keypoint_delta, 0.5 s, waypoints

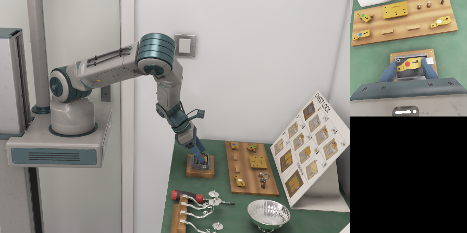R 128 722 1365, 58 81 1, -8 7 -99, 62. Base. Camera 779, 2 39 92, 100 -4 0

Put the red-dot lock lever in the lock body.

R500495499497503492500501512 B500500500
